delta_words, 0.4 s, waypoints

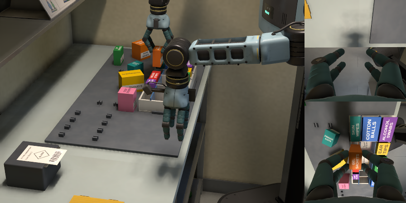R 23 651 1751, 0 100 0, 98 0 -20, 26, tips 19 -21 131, 19 22 131, -19 21 131, -19 -22 131. L 67 675 1186, 0 100 0, 22 0 98, 49, tips 19 33 131, 19 -32 131, -19 -32 131, -19 32 131. Base. Camera 810, 0 45 89, 100 0 0

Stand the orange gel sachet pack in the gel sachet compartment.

R down 21 away 1 ccw 1 close 15t500505499i500493498m500493498r500507498 L right 0 tipaway 0 close 1t500500500i500500500m500500500r500500500 B500500500
